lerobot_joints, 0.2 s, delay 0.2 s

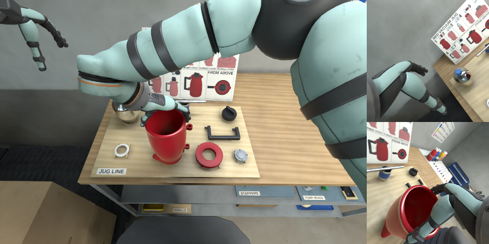R joints 121 10 -97 84 -117 128 -59, 385 51 1064, 1 0 -100, 22 -98 0, 81, tips 14 -21 98, 18 98 99, 4 97 101. L joints 70 85 -34 115 114 -105 80, 467 304 1213, 0 0 -100, -100 0 0, 81, tips 13 10 103, 18 -89 104, 3 -89 105. Torso joints 297. Base. Head 0 48. Camera 109 3 1419, 61 0 -79, 0 -100 0
{"right_j1.pos": 120.6, "right_j2.pos": 10.3, "right_j3.pos": -97.1, "right_j4.pos": 83.9, "right_j5.pos": -116.6, "right_j6.pos": 127.9, "right_j7.pos": -58.6, "right_grip.pos": 100, "right_thumb_x.pos": 13.5, "right_thumb_y.pos": -20.9, "right_thumb_z.pos": 97.8, "right_index_x.pos": 18.3, "right_index_y.pos": 97.6, "right_index_z.pos": 99.5, "right_middle_x.pos": 3.6, "right_middle_y.pos": 96.7, "right_middle_z.pos": 101.2, "left_j1.pos": 70.3, "left_j2.pos": 85.4, "left_j3.pos": -33.8, "left_j4.pos": 114.9, "left_j5.pos": 114.5, "left_j6.pos": -105.1, "left_j7.pos": 80.3, "left_grip.pos": 100, "left_thumb_x.pos": 12.7, "left_thumb_y.pos": 10.3, "left_thumb_z.pos": 103.3, "left_index_x.pos": 17.8, "left_index_y.pos": -89.0, "left_index_z.pos": 104.3, "left_middle_x.pos": 3.5, "left_middle_y.pos": -89.5, "left_middle_z.pos": 105.3, "t1.pos": 296.9, "forward.pos": 0.0, "left.pos": 0.0, "turn_left.pos": 0.0, "pan.pos": 0.0, "tilt.pos": 48.0}

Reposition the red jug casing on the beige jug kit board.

{"right_j1.pos": 118.3, "right_j2.pos": 9.7, "right_j3.pos": -97.4, "right_j4.pos": 83.0, "right_j5.pos": -116.4, "right_j6.pos": 127.6, "right_j7.pos": -55.2, "right_grip.pos": 100, "right_thumb_x.pos": 12.3, "right_thumb_y.pos": -0.6, "right_thumb_z.pos": 103.9, "right_index_x.pos": 16.9, "right_index_y.pos": 74.9, "right_index_z.pos": 105.4, "right_middle_x.pos": 4.4, "right_middle_y.pos": 85.7, "right_middle_z.pos": 103.2, "left_j1.pos": 70.2, "left_j2.pos": 85.3, "left_j3.pos": -33.8, "left_j4.pos": 114.8, "left_j5.pos": 114.4, "left_j6.pos": -105.1, "left_j7.pos": 80.2, "left_grip.pos": 100, "left_thumb_x.pos": 12.7, "left_thumb_y.pos": 10.3, "left_thumb_z.pos": 103.3, "left_index_x.pos": 17.8, "left_index_y.pos": -89.0, "left_index_z.pos": 104.3, "left_middle_x.pos": 3.5, "left_middle_y.pos": -89.5, "left_middle_z.pos": 105.3, "t1.pos": 296.9, "forward.pos": 0.1, "left.pos": 0.0, "turn_left.pos": 0.0, "pan.pos": 0.1, "tilt.pos": 48.0}
